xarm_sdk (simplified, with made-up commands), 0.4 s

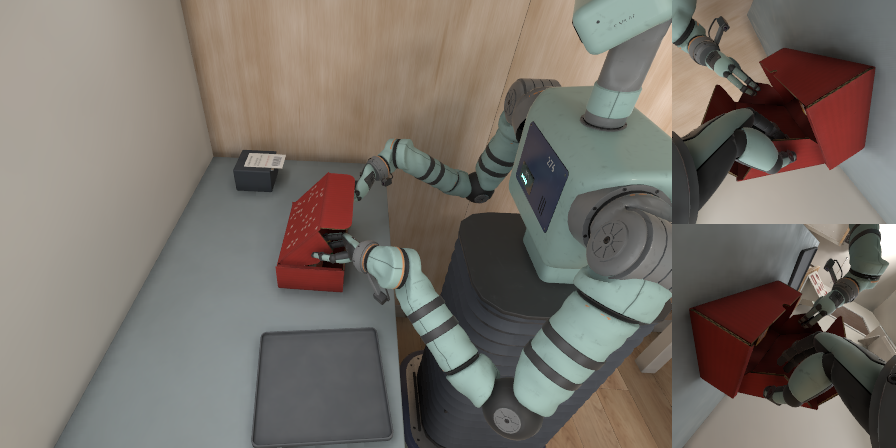R 479 -164 116, 94 -1 -34, 1 100 0, 32, tips 13 17 104, 18 62 105, 3 62 105. L 504 38 111, 94 -1 -34, 1 100 0, 0, tips 11 -34 103, 17 -43 103, 3 -44 103. Base. Camera 440 638 720, 3 -75 -66, -100 -6 2
right.set_servo_cartesian([479.5, -164.2, 116.2, 179.8, 69.9, 178.9])
right.set_gripper_position(341)
right.move_thumb(12.8, 16.7, 104.3)
right.move_index(17.8, 61.5, 105.0)
right.move_middle(3.1, 61.7, 105.4)
left.set_servo_cartesian([504.3, 38.3, 111.3, -179.8, 70.2, 179.6])
left.set_gripper_position(0)
left.move_thumb(11.4, -33.7, 103.0)
left.move_index(16.7, -43.2, 103.3)
left.move_middle(3.0, -44.0, 103.1)
base.move(0.0, 0.0, 0.0)

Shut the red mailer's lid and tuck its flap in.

right.set_servo_cartesian([435.5, -201.4, 121.2, 177.8, 68.8, 176.6])
right.set_gripper_position(370)
right.move_thumb(12.8, 14.4, 104.7)
right.move_index(17.8, 63.9, 105.4)
right.move_middle(3.1, 63.9, 105.4)
left.set_servo_cartesian([504.0, 37.5, 110.1, -180.1, 69.9, 179.4])
left.move_thumb(13.5, -55.4, 92.5)
left.move_index(16.5, -23.3, 91.4)
left.move_middle(3.4, -40.3, 101.5)
